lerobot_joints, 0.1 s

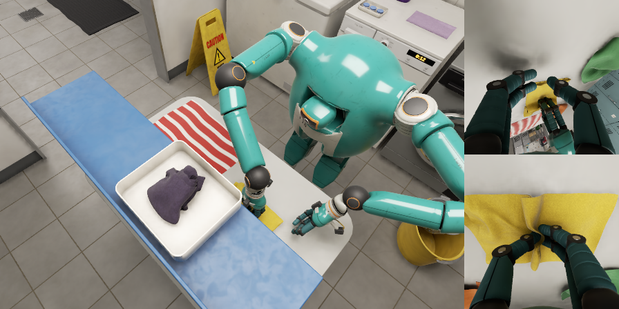R joints 113 25 -110 78 110 -58 -22, 494 22 838, 1 1 -100, -2 100 1, 0, tips 0 -9 145, 12 3 146, -12 5 147. L joints 79 80 -86 132 -134 43 95, 438 179 861, 45 -33 -83, 89 17 41, 16, tips 0 17 146, 12 -16 147, -12 -15 147. Torso joints 460. Base. Camera 846 239 1809, -41 -37 -83, -70 72 2
{"right_j1.pos": 113.3, "right_j2.pos": 24.5, "right_j3.pos": -109.5, "right_j4.pos": 77.7, "right_j5.pos": 109.7, "right_j6.pos": -58.1, "right_j7.pos": -22.3, "right_grip.pos": 0, "right_thumb_x.pos": 0.0, "right_thumb_y.pos": -9.2, "right_thumb_z.pos": 145.2, "right_index_x.pos": 11.5, "right_index_y.pos": 2.9, "right_index_z.pos": 145.8, "right_middle_x.pos": -11.5, "right_middle_y.pos": 4.8, "right_middle_z.pos": 147.0, "left_j1.pos": 79.0, "left_j2.pos": 80.3, "left_j3.pos": -86.2, "left_j4.pos": 132.2, "left_j5.pos": -134.0, "left_j6.pos": 43.3, "left_j7.pos": 94.8, "left_grip.pos": 12, "left_thumb_x.pos": 0.0, "left_thumb_y.pos": 17.2, "left_thumb_z.pos": 145.6, "left_index_x.pos": 11.5, "left_index_y.pos": -15.7, "left_index_z.pos": 146.6, "left_middle_x.pos": -11.5, "left_middle_y.pos": -15.4, "left_middle_z.pos": 146.6, "t1.pos": 459.5, "forward.pos": 0.0, "left.pos": 0.0, "turn_left.pos": 0.0}

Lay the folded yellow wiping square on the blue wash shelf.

{"right_j1.pos": 113.9, "right_j2.pos": 25.1, "right_j3.pos": -108.9, "right_j4.pos": 78.2, "right_j5.pos": 110.1, "right_j6.pos": -59.0, "right_j7.pos": -22.4, "right_grip.pos": 0, "right_thumb_x.pos": 0.0, "right_thumb_y.pos": 21.7, "right_thumb_z.pos": 125.0, "right_index_x.pos": 11.5, "right_index_y.pos": -19.7, "right_index_z.pos": 131.8, "right_middle_x.pos": -11.5, "right_middle_y.pos": -21.8, "right_middle_z.pos": 131.6, "left_j1.pos": 79.0, "left_j2.pos": 80.3, "left_j3.pos": -86.1, "left_j4.pos": 132.3, "left_j5.pos": -134.0, "left_j6.pos": 43.4, "left_j7.pos": 94.8, "left_grip.pos": 12, "left_thumb_x.pos": 0.0, "left_thumb_y.pos": 16.8, "left_thumb_z.pos": 145.7, "left_index_x.pos": 11.5, "left_index_y.pos": -16.0, "left_index_z.pos": 146.7, "left_middle_x.pos": -11.5, "left_middle_y.pos": -15.7, "left_middle_z.pos": 146.7, "t1.pos": 459.4, "forward.pos": 0.2, "left.pos": -0.1, "turn_left.pos": 0.0}
